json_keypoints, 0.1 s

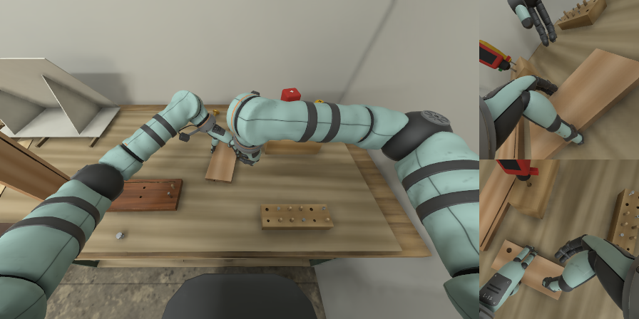R 479 6 118, 51 57 -64, -17 -67 -73, 41, tips 13 12 104, 18 67 105, 4 67 105. L 554 49 25, 0 -3 -100, 16 99 -3, 81, tips 13 9 104, 18 -84 105, 3 -84 105. Base. Head 0 42. Camera 165 0 480, 62 0 -79, 0 -100 0
{"right": {"points": [418.3, -62.9, 195.3, 484.7, 26.1, 140.4, 474.2, -14.8, 95.7], "thumb": [12.8, 12.5, 104.3], "index": [17.9, 66.5, 105.4], "middle": [3.6, 66.6, 105.1]}, "left": {"points": [554.2, 52.3, 145.3, 561.5, 98.6, 23.9, 545.6, -0.7, 26.8], "thumb": [12.6, 9.2, 103.6], "index": [17.5, -83.8, 105.0], "middle": [3.4, -84.1, 104.9]}, "base": [0.0, 0.0, 0.000], "head": [-0.001, 0.732]}

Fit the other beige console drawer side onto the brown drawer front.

{"right": {"points": [418.3, -62.6, 195.2, 484.9, 26.2, 140.2, 474.3, -14.5, 95.8], "thumb": [12.8, 12.5, 104.4], "index": [17.8, 66.7, 105.4], "middle": [3.6, 66.4, 104.7]}, "left": {"points": [554.4, 54.9, 145.5, 560.5, 91.5, 23.6, 547.0, 7.0, 27.7], "thumb": [13.6, -19.1, 106.7], "index": [16.9, -64.5, 106.3], "middle": [3.4, -73.6, 105.5]}}
